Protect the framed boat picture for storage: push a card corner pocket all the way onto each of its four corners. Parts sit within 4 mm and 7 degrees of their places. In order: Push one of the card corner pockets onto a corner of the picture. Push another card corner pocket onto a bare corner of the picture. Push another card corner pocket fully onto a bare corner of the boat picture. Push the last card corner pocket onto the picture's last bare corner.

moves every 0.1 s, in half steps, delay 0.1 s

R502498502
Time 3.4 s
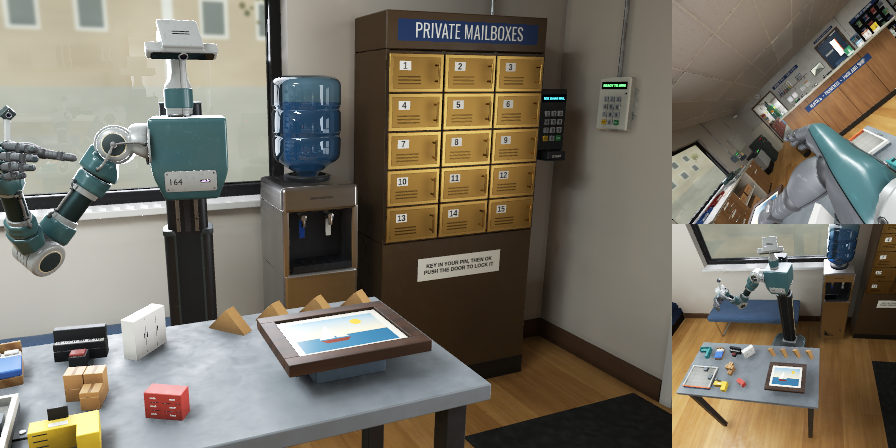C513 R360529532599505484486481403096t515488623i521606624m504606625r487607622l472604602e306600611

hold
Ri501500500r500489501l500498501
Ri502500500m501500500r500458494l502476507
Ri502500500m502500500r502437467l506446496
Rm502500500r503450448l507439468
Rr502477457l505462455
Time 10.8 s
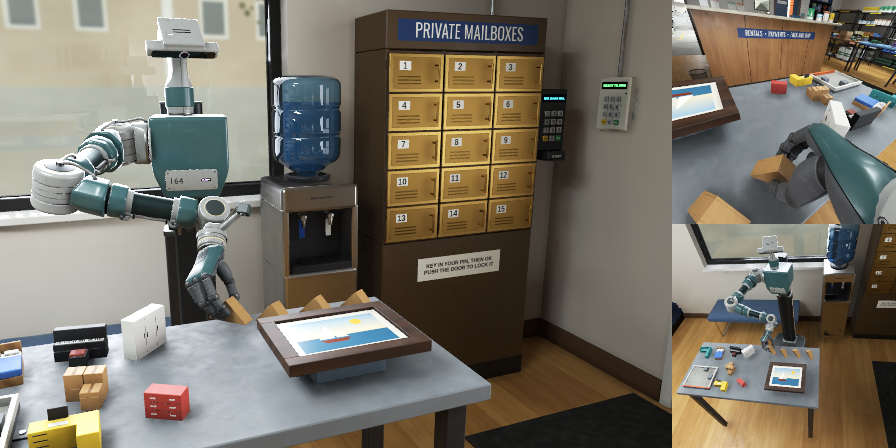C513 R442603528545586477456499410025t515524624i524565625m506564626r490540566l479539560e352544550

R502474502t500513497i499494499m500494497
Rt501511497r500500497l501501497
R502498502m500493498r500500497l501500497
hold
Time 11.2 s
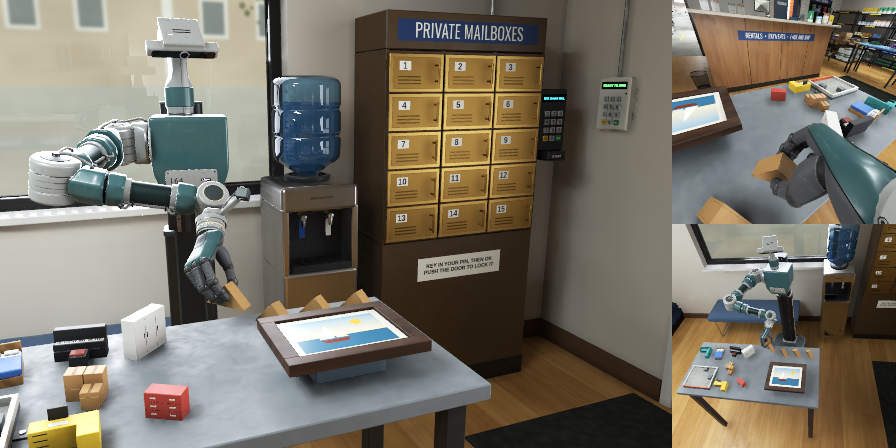C513 R442599528545586477456499410023t515526624i524564625m506564625r490540563l479540556e352542550

Rm500494498r500500497l500500498
R502490502501504496500
R500472502504510491500r500501497l500500498
R498450502506518483500
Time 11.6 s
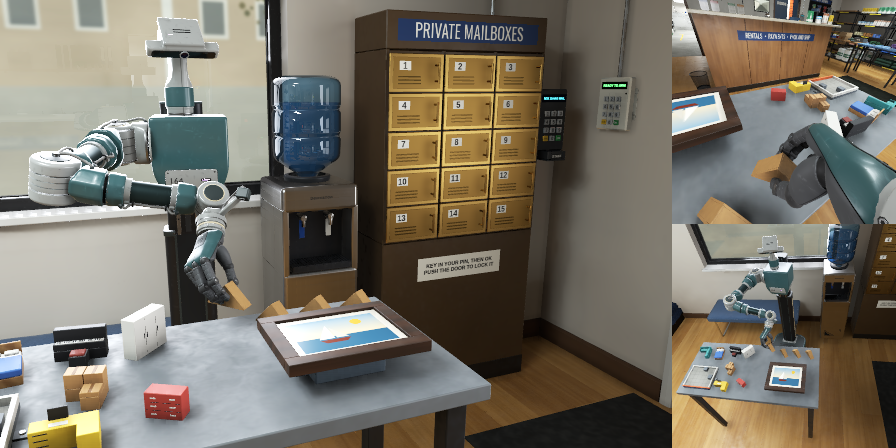C513 R442597528546586477454501411023t515526624i524564625m506564625r490540560l479540554e352542550

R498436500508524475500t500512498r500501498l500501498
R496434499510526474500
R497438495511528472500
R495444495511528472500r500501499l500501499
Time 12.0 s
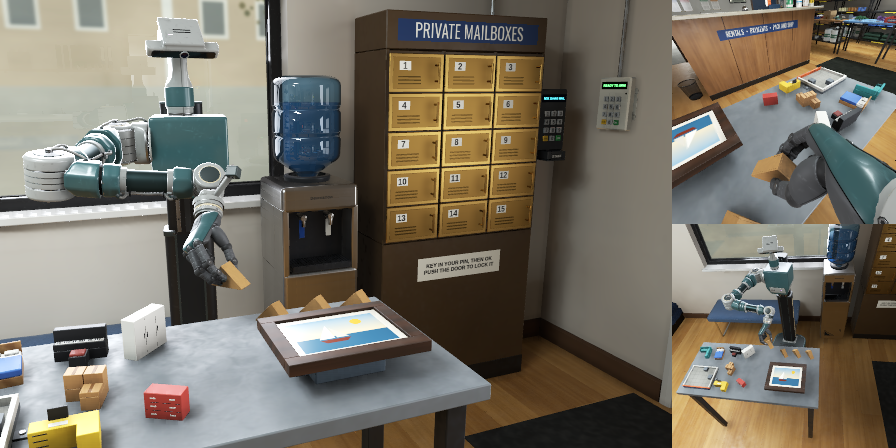C513 R442585527555579473441514420023t515526625i524564625m506564625r490541557l478540552e349540549

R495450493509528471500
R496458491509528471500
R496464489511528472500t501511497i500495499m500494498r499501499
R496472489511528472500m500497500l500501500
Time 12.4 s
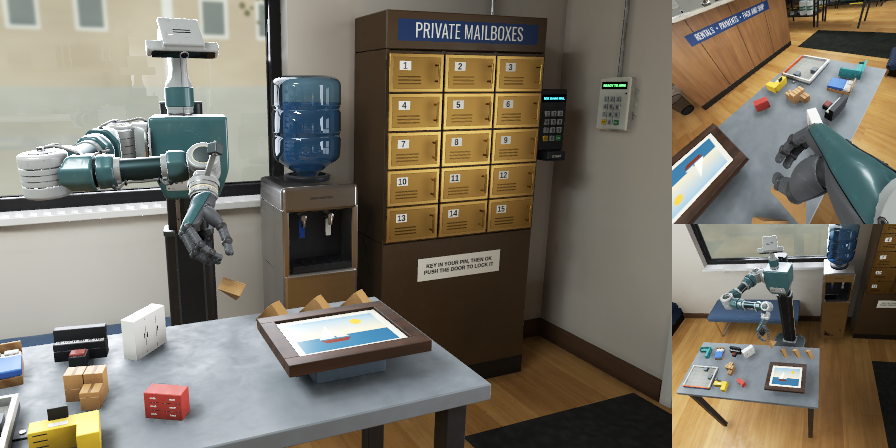C513 R441575525565568466432532435007t515537622i523559624m506559623r490542556l478541551e347541550

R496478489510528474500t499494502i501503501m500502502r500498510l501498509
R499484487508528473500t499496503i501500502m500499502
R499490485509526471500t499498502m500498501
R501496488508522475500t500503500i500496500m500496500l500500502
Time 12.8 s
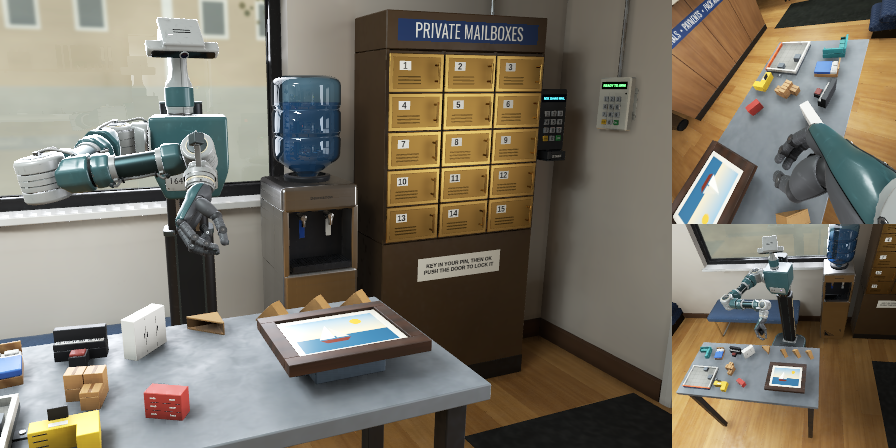C513 R440571521569558457428550452010t515534624i524560626m506558625r490540565l479539559e346544550

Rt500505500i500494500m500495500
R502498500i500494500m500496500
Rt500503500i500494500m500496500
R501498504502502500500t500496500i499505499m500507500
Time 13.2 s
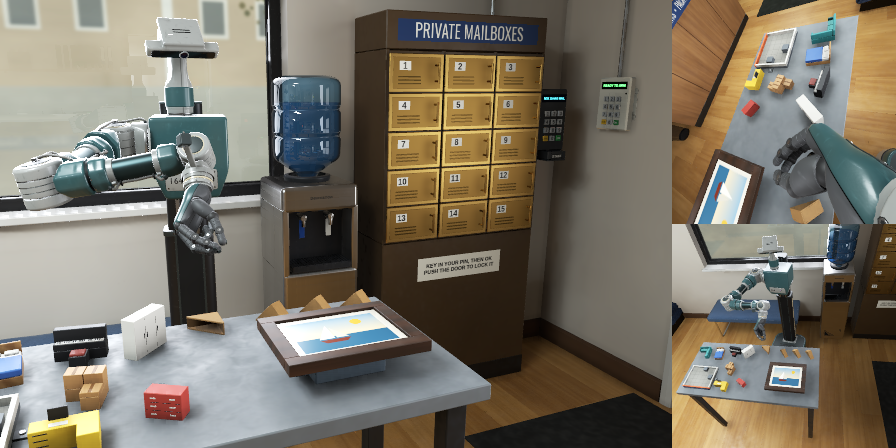C513 R440570520571553454430557458000t515539624i524553626m506552625r490540566l479539560e346545550

R499494506507510497500t500489500i500514501m500513500
R496490507513518497500t500484500i500518501m500518500
R493488511519524496500t500482500i500519500m500518500
R493488515524528495500t500482500i500517499m500517500e519480496
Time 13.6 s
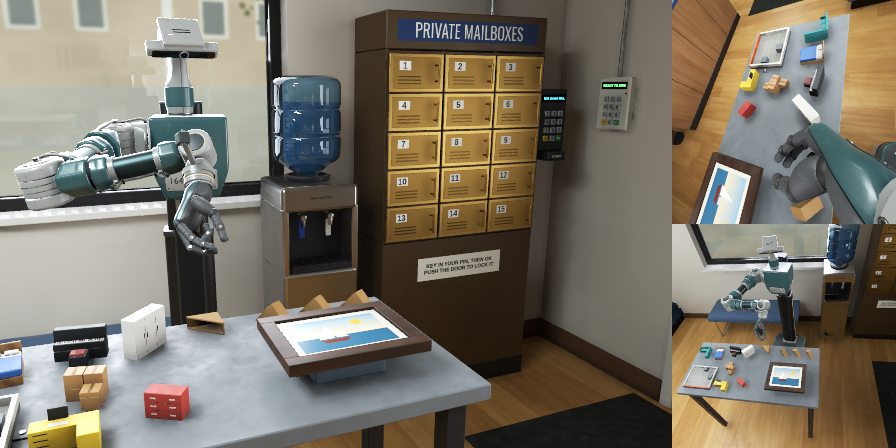C513 R440569520568555451427561468025t515527624i524567627m506567625r490540566l479539560e349545550

R493490515526532494500t500488500e512458494
R493490515526532494500m500506500e513446495
R493494515526532496500e511448496
R494498517526532496500e509454498
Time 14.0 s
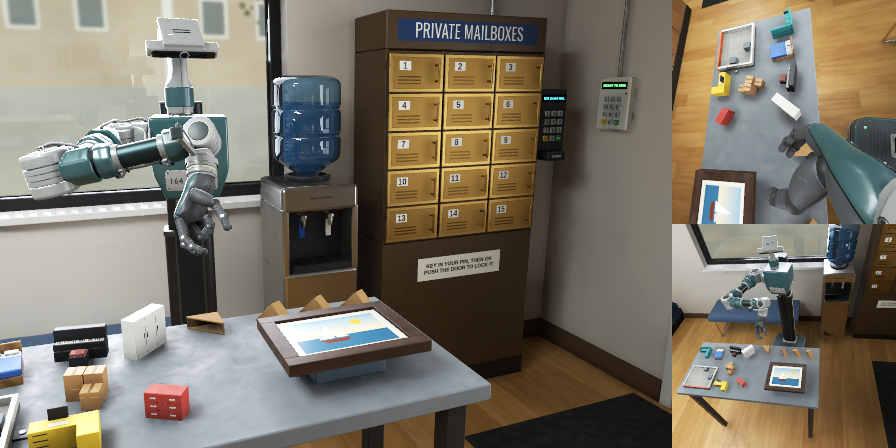C513 R437567523559562448426567496054t515513624i524581626m506581625r490540566l479539560e351535549

R494500517526532494500
R496502518526532494500
R496508516526532496500
R496508516526532496500
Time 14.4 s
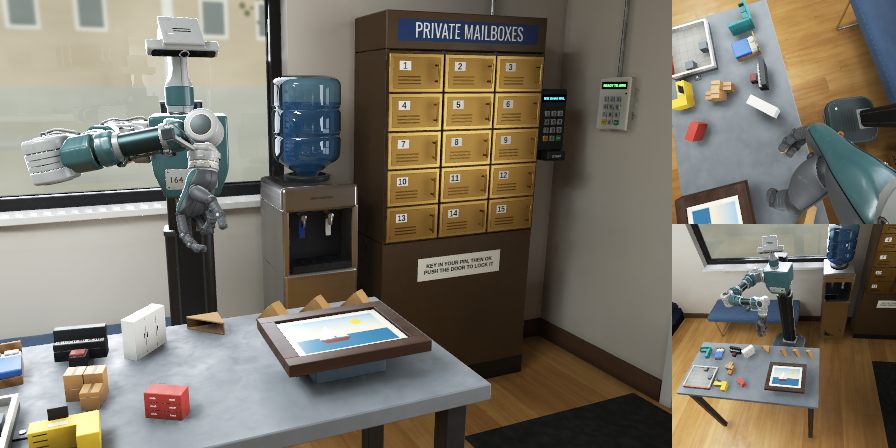C513 R435568525549569447431568525054t515512624i524582626m506581625r490540566l479539560e353533549

R496510516526532494500
R496512516524532493500
R496514516524532493500
R498516516526532496500
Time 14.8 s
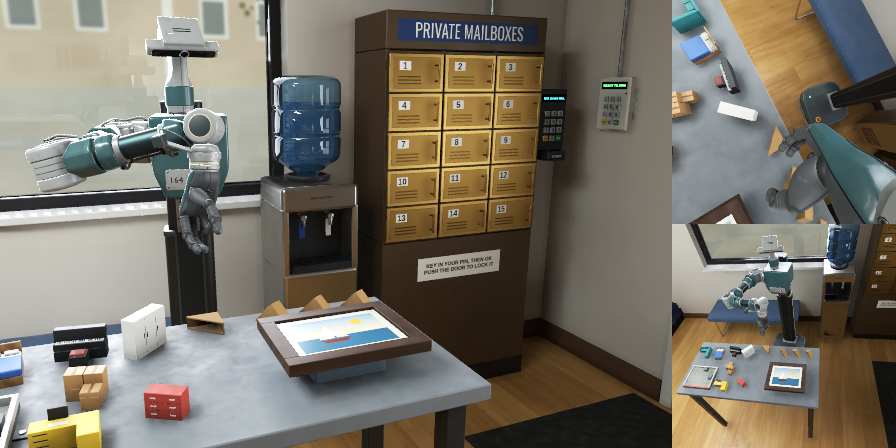C513 R434571528541576449443564551054t515512624i524582626m506581625r490540566l479539560e355537549

R499516514526532496500
R499518514526532494500e486452497
R497520514524532493500
R495516511524532493500
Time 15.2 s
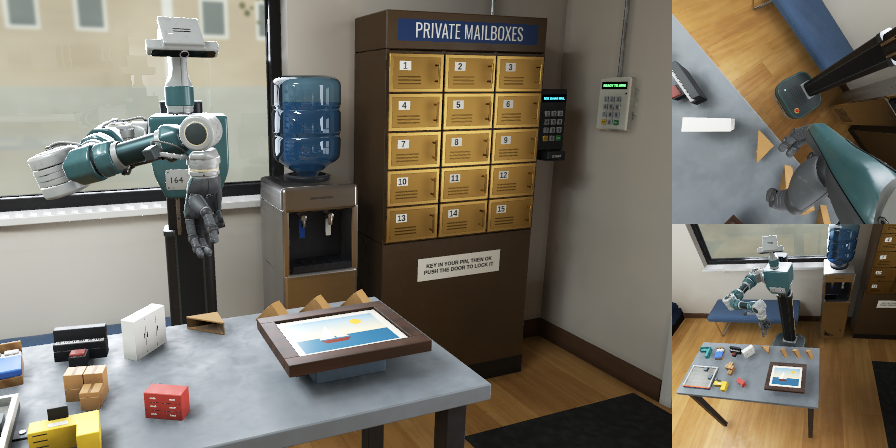C513 R433575531533583455459555573054t515512624i524582626m506581625r490540566l479539560e353532549

R499524514526530494500
R500522510526532494500
R500524510526532494500
R500524510526532496500
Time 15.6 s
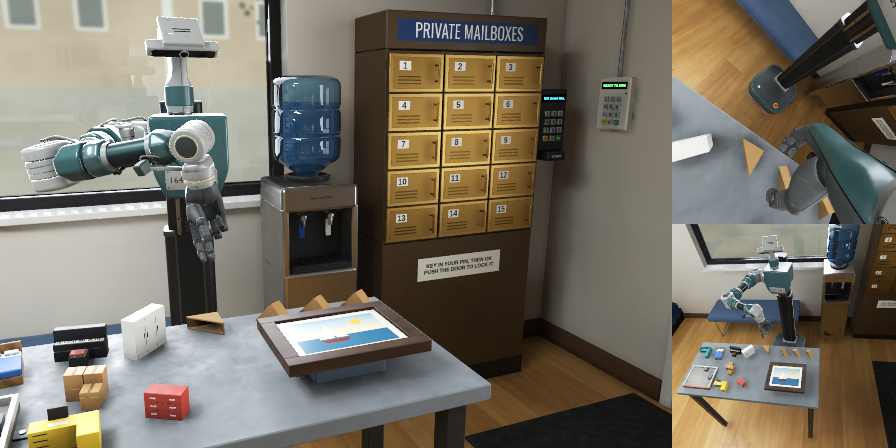C513 R433579533528589464480542589054t515512624i524582626m506581625r490540566l479539560e351538549

R500524510524532495500
R500524508524532493500
R498526508524532493500
R499526506526532494500
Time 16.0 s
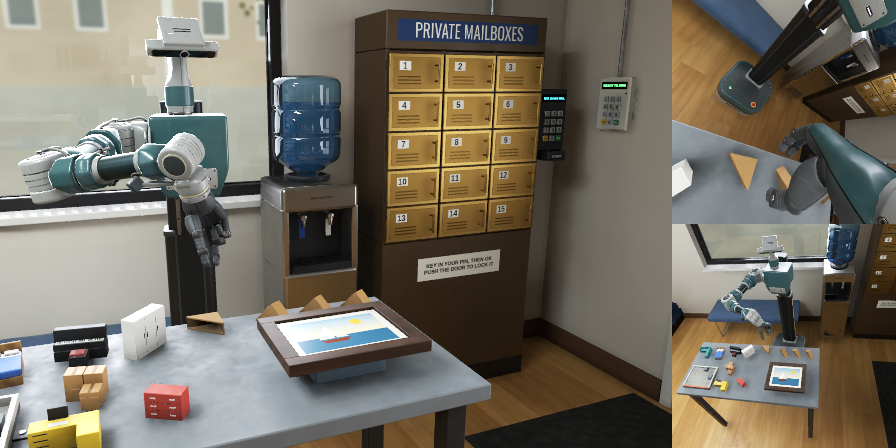C513 R432584535524594474502526597054t515512624i524582626m506581625r490540566l479539560e348544550

R501524504526532494500
R502522502524530495500
R502520502522528495500
R502518502517522496500
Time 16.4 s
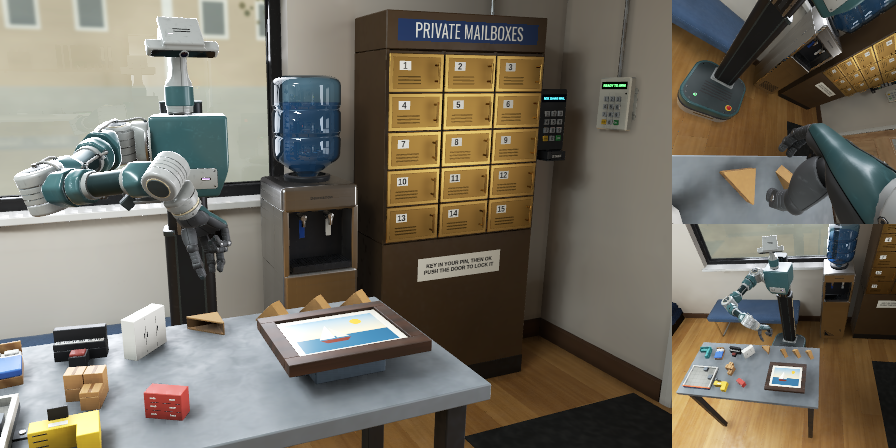C513 R432590536523596486524508597054t515512624i524582626m506581625r490540566l479539560e345550551

R502512502513516497500
R502508502507510497500
R502502502502506498500
hold
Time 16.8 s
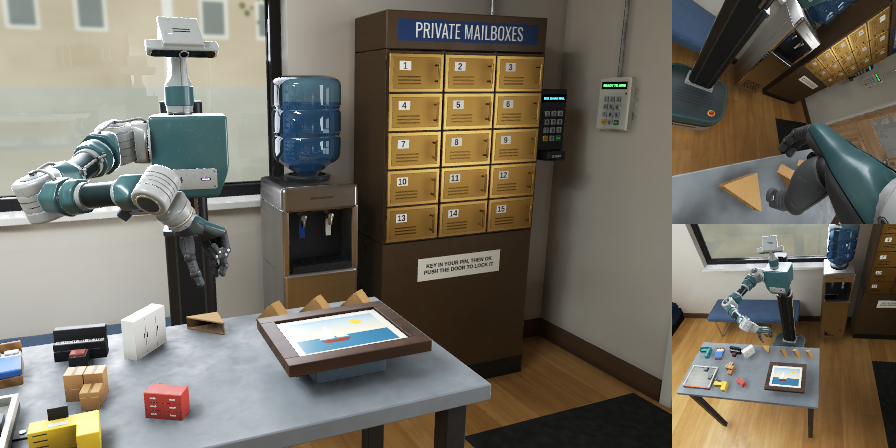C513 R432592536524597491535500594054t515512624i524582626m506581625r490540566l479539560e344552552

hold
hold
R504518501
R508538500
R512560501
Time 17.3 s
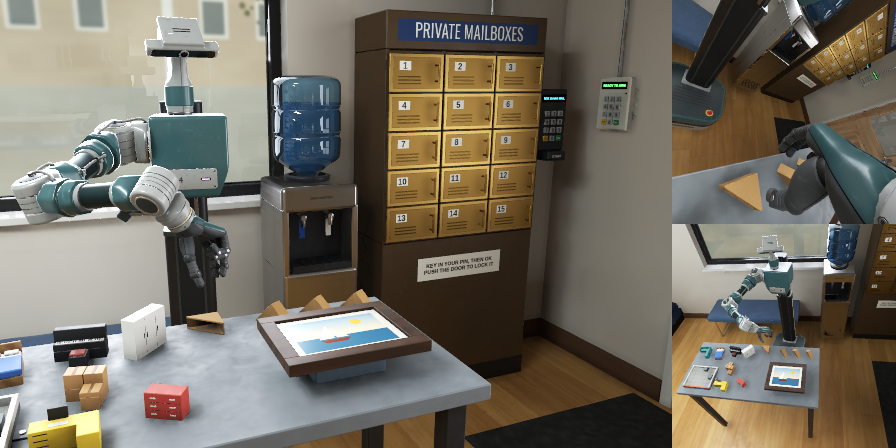C513 R432594536524597491535500594054t515512624i524582626m506581625r490540566l479539560e344554552

R513566499
R510558500
R506540499
R504526501500502500500
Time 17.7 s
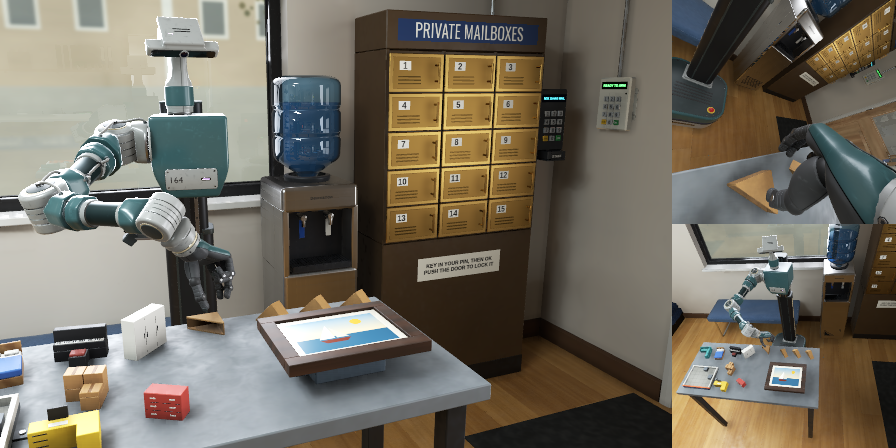C513 R434606535524597491535500594054t515512624i524582626m506581625r490540566l479539560e347559554

R502520502
R500512500
hold
R499510494
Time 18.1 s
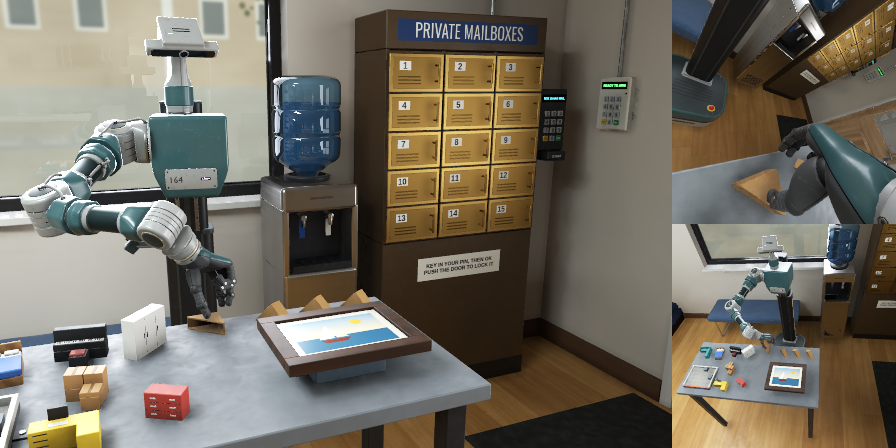C513 R434608535524597490536500593054t513512624i524582626m506581625r490540566l479539560e347559554

R498508491t503500501
R496508491t503499501
R496508491
R498508491t504499501
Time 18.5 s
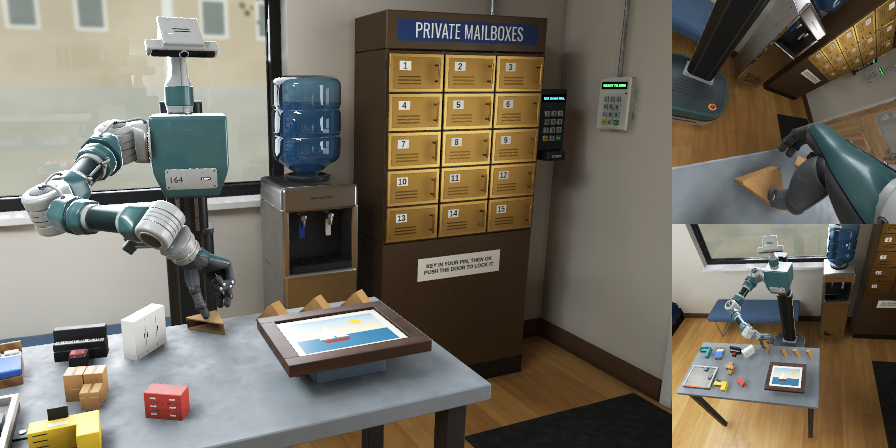C513 R434608533524597490536501593055t513511624i524582626m506581625r490540566l479539560e347559554

R497506493
R497506495t504502500
R495506495
R497506493t504503500
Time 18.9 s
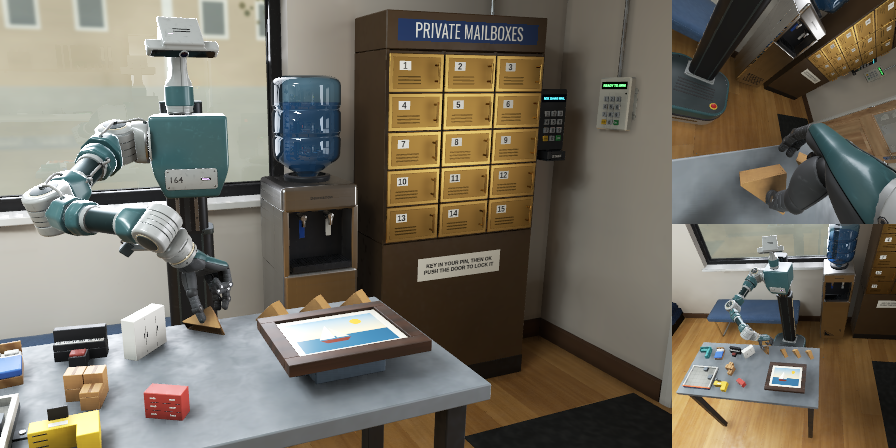C513 R433609531524597490536501593057t514510625i524582626m506581625r490540566l479539560e348559554

R497506493t504504500
R497506495
R497506497t504505500
R498506498t503504500
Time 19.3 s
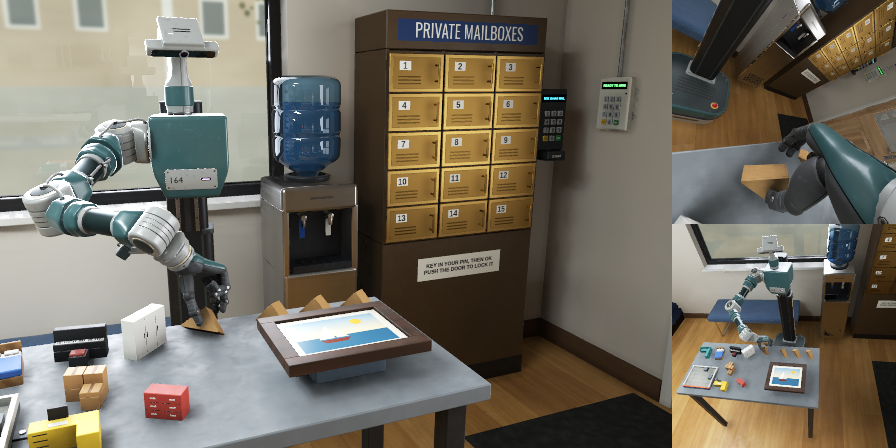C513 R432610529524597491536500593055t517512624i524582626m506581625r490540566l479539560e348559554

R499504494t498500500
R499504494
R499504496t497498500
R497502493
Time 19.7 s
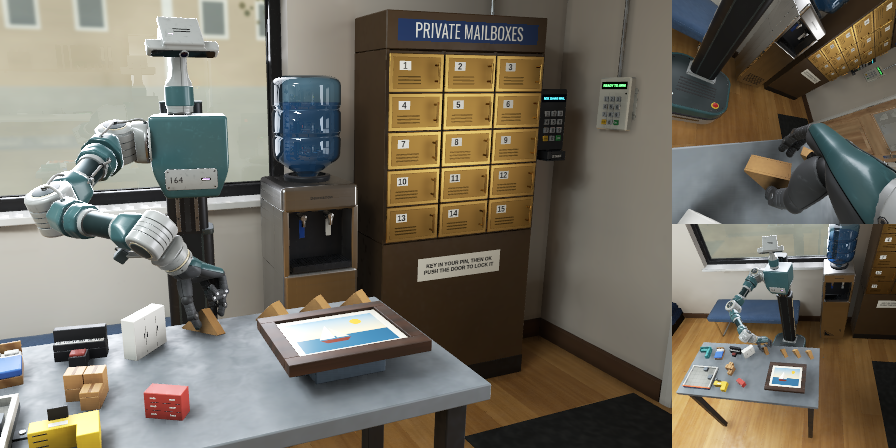C513 R432611528524597491536500593053t516513624i524582626m506581625r490540566l479539560e349559554

R494502488
R495498487
R496496489
R497490493
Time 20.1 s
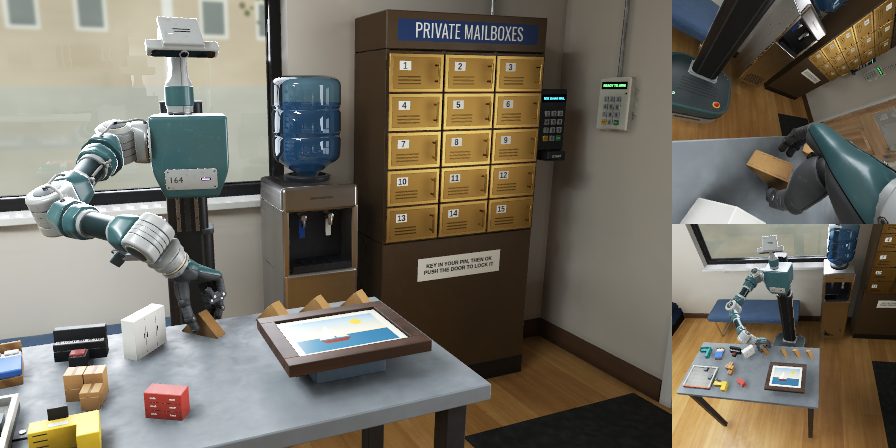C513 R430611525524597491536499593054t515512624i524582626m506581625r490540566l479539560e350559553

R496478499
R490444498
R484416496
R484416496
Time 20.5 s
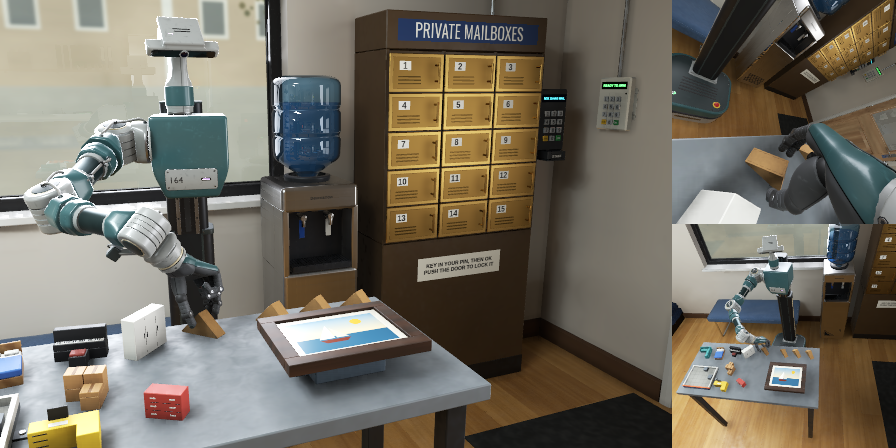C513 R429604524524597491536500593054t515512624i524582626m506581625r490540566l479539560e347554552

R488438499
R496466499
hold
R502500502
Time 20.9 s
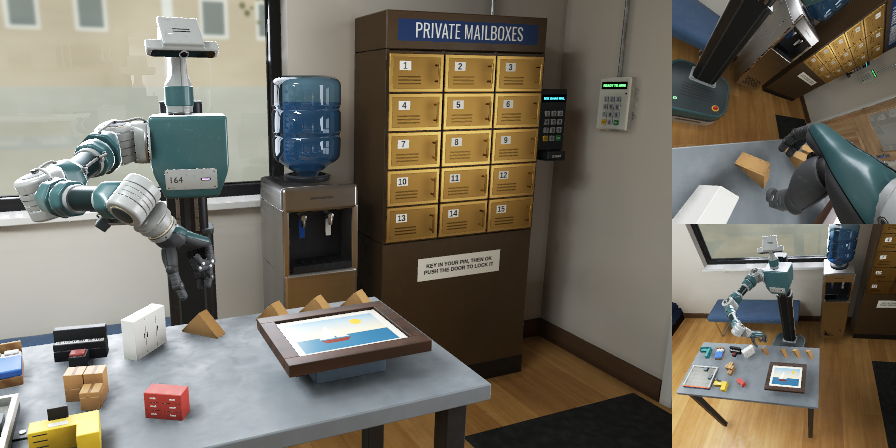C513 R427593523524597491536500593054t515512624i524582626m506581625r490540566l479539560e346550551

hold
hold
hold
R498506508495502493500t500503500i500497500m500497500
R497512512491504484500t500505500i500495500m500495500
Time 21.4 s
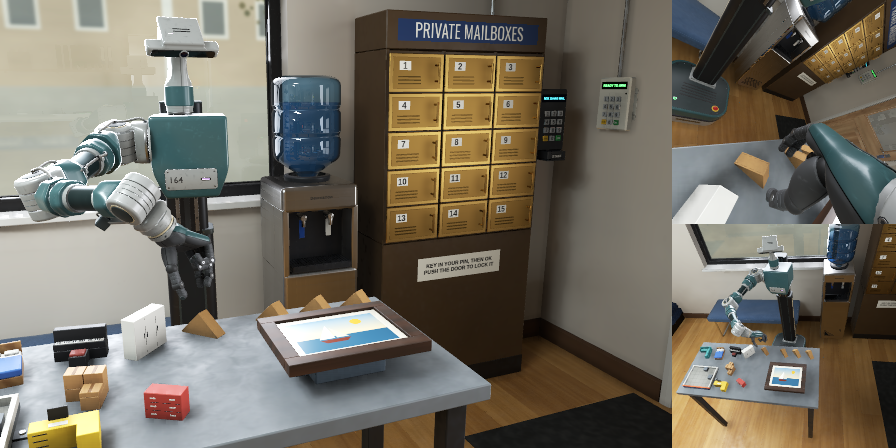C513 R427593523524597491536500593054t515512624i524581626m506581625r490540566l479539560e345551552

R493522515487506475500t500505500i500495500m500495500
R496530516486506470500t500501500i500499500m500499500
R503552513490506473500t500506499i499497499m500498499r500500499l500500499
R513568507494504482500t500501500i500499500m500499500r500501500
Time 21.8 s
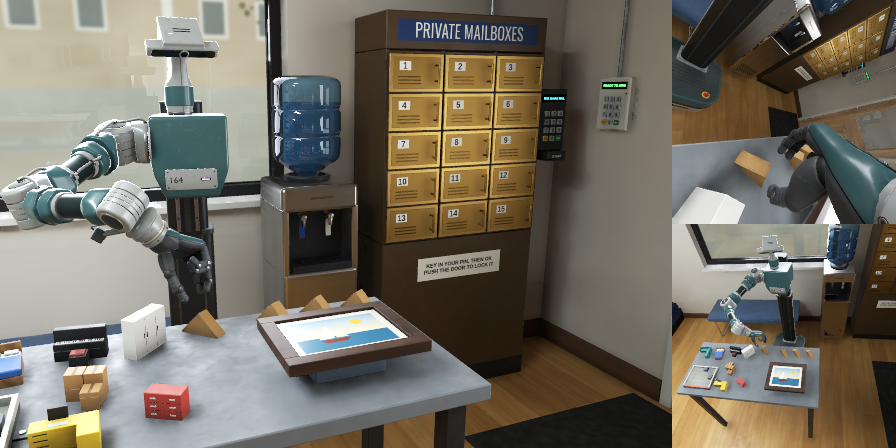C513 R426598525540590482540501592046t515516624i524577626m506577625r490540566l479539560e334559556

R516568502496502491500t500504500i500497500m500497500r500500499
R516554500t500499500i500500501m500500501r500500501
R510534500l500500501
R506520499i500501500m500501500
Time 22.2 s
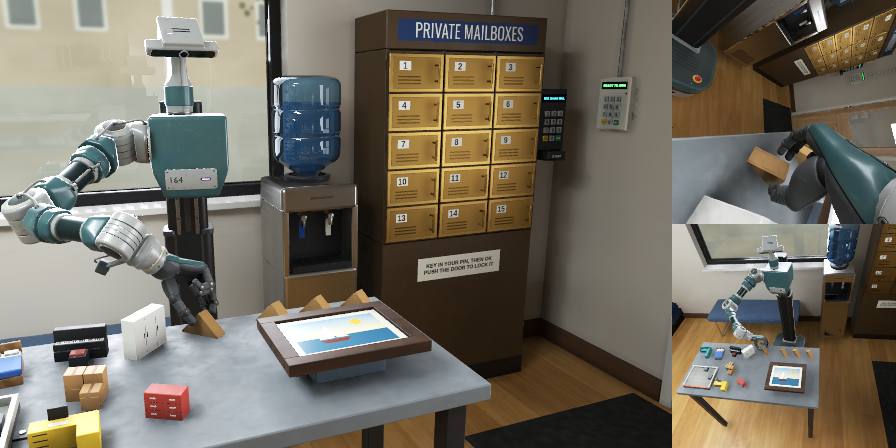C513 R429611525545587479541500591041t515519624i524575626m506575625r490540566l479539559e335565558

R504508501
hold
R502500502
hold
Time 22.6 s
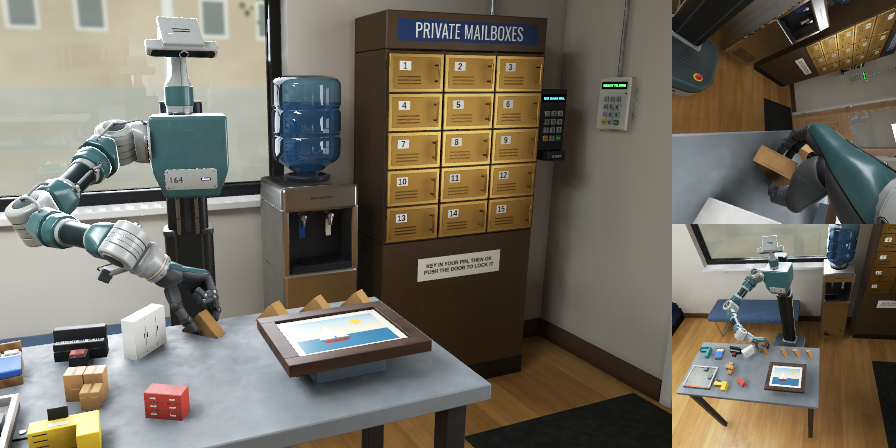C513 R430612525545587479541500591042t515518624i524576626m506576625r490540567l478539560e336565558

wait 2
Rt500502500i500497500m500497500
Rt500504500i500494500m500495500
Rt500504500
Rt500504500i500494500m500495500
Rt500503500i500494500m500495500
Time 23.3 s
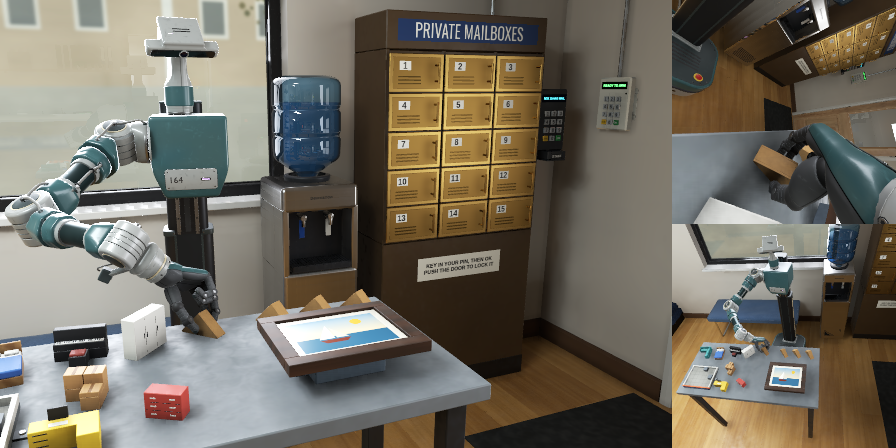C513 R430612525545587479541500591033t515522624i524569626m506570625r490540567l478539560e336565558

Rt500503500i500494500m500495500
Rt500503500i500494500m500495500
Rt500504500i500494500m500495500
Rt500499500i500499499m500495500
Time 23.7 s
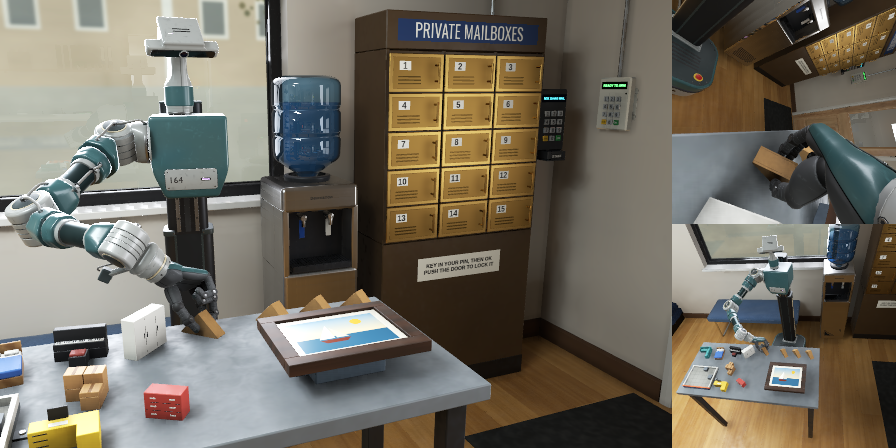C513 R430612525545587479541500591025t515524624i524563626m506564625r490540567l478539560e336565558

Rt500502500i499497499m500499500r500500499
Rt501507499i499496499m500499499r500500498l501500499
Rt501513497i499494498m500498498r500500497l501500497
R502498502t501513497i499494498m500496498r500500497
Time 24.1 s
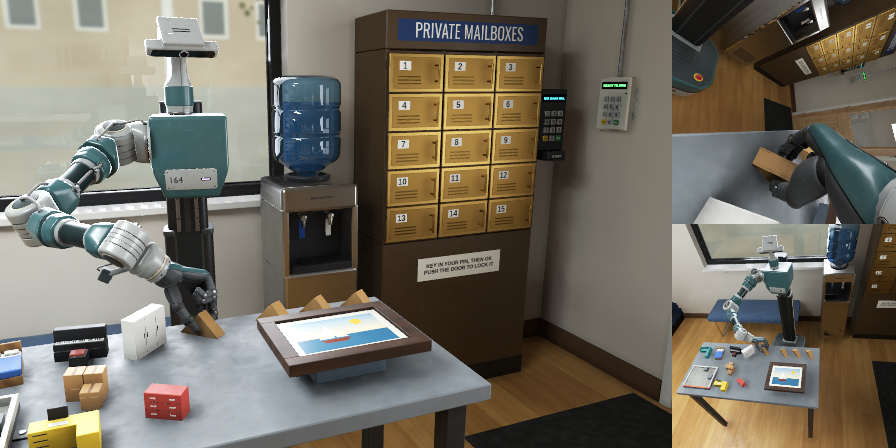C513 R430612525545587479541500591023t515525624i524562626m506564625r490540565l479539559e336565558

R502492502t501513497i499493498m500495498r500500497l501500497
R502480502i499492498m500494498r500500497l501500497
R502456502r500500497
R501436504r500500497l500500498
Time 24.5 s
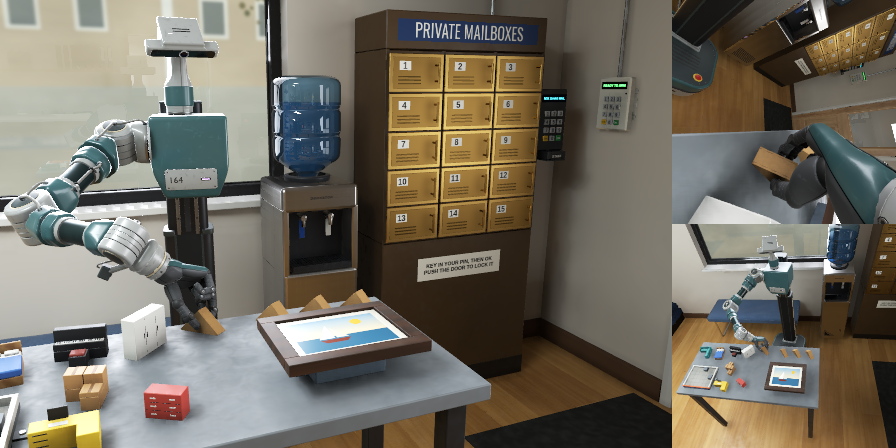C513 R430609525545587479541500591023t515525624i524562626m507563625r490540561l480539555e335564557

R502436502
R501454504r500501497l500500498
R502476502
R502490502
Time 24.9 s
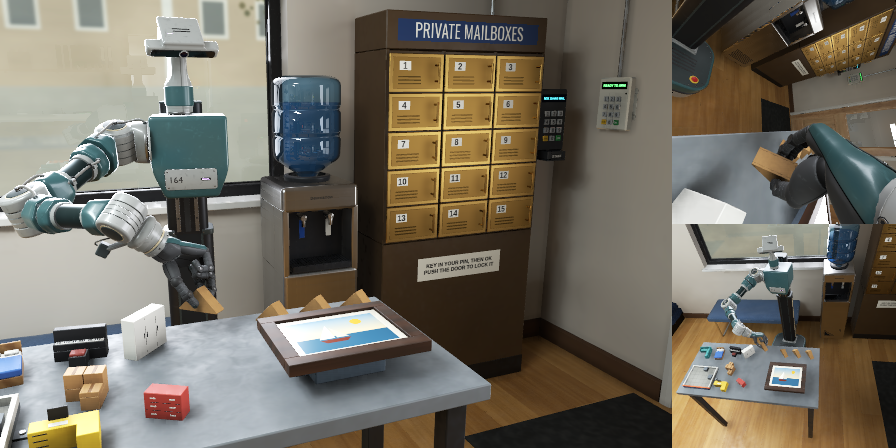C513 R430599525545587479541501591023t515525624i524562626m507563625r491540558l479539553e334560556

Rr499501499l500501499
hold
hold
R502498502493494496500t502512497i499493498r500501499l500501499
R502496502487486495500
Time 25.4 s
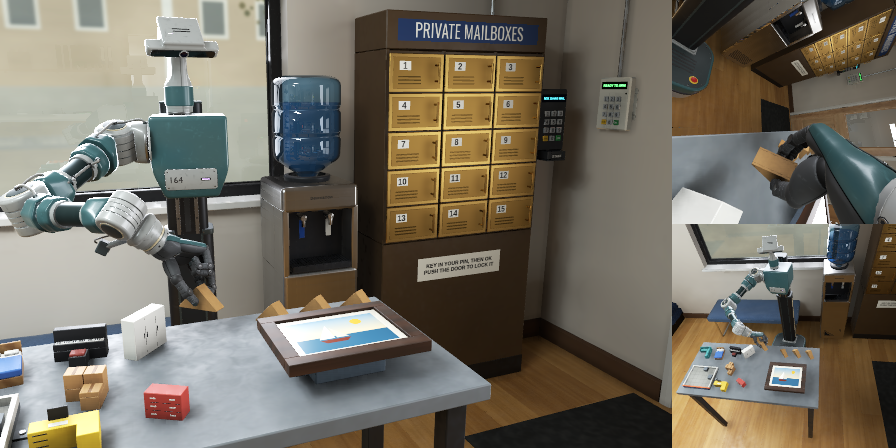C513 R430598525546586479540501592023t515525624i524562626m507563625r490541557l479541552e334560556

R500494502479480491500
R502494500474476490500
R505494497472474487500
R506494493472474487500
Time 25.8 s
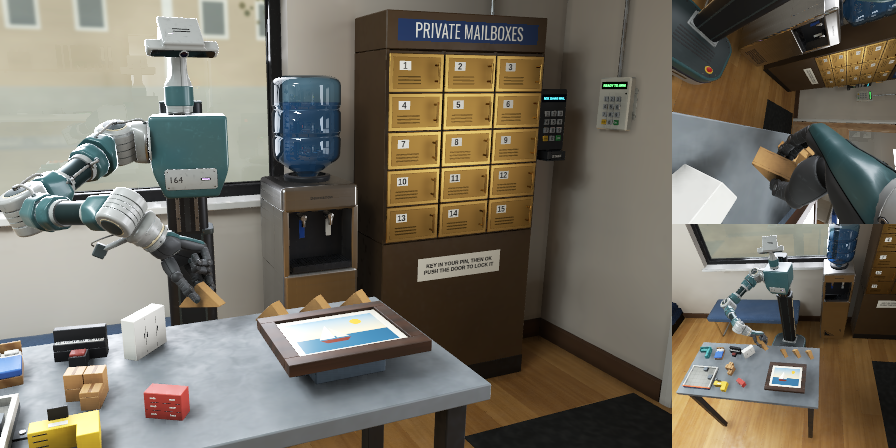C513 R430597524556578473525515596023t515525624i524562626m507563625r490542556l478541551e333560556

R508494492472474487500
R509494490470474489500
R511494488470472489500
R513494489472472489500
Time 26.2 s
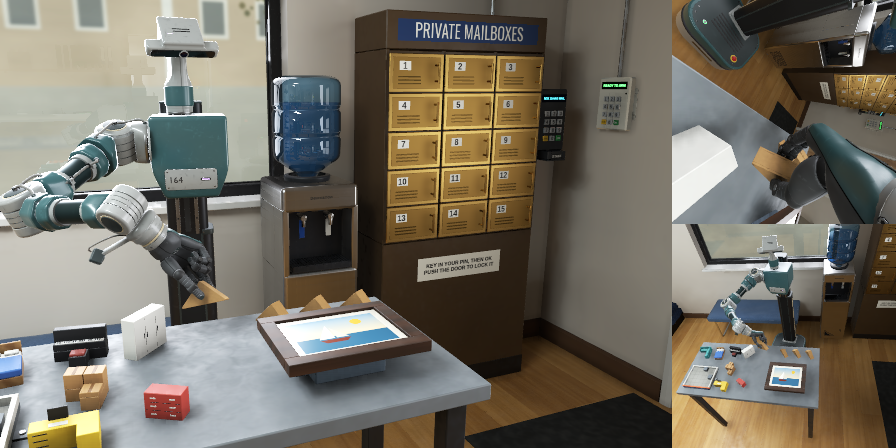C513 R432596521568567470509533594023t515525624i524562626m507563625r490542556l478541551e333560556

R514496485472474487500
R514496485472474487500
R516498483472474487500
R517498481472474489500
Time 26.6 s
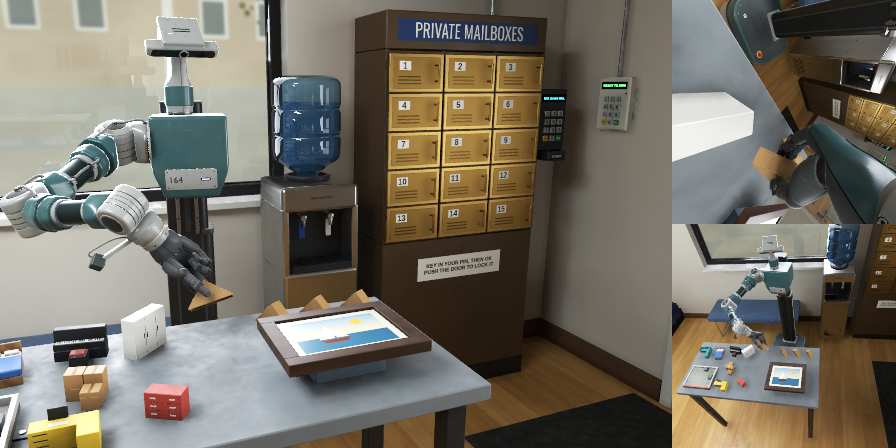C513 R435595518579555472496550586023t515525624i524562626m507563625r490542556l478541551e335560556

R519500482472474489500
R517500481470474487500
R519502482470474487500
R519502480472474489500
